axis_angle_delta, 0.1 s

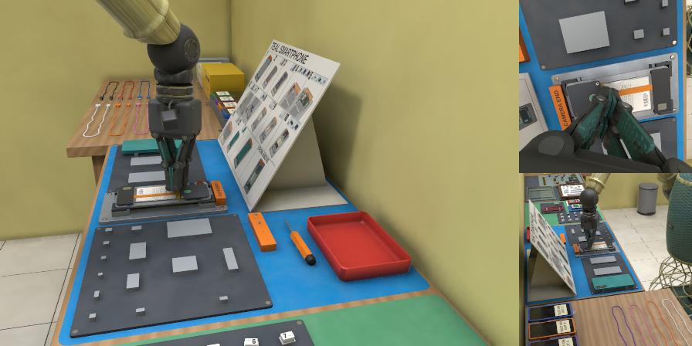R 666 60 47, -5 -7 -100, -86 51 0, 0. Camera 603 -649 359, 28 88 -39, 96 -29 2

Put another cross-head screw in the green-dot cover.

position: 0.0 0.0 0.4; rotation: -0.06 -0.50 -0.86 0.1
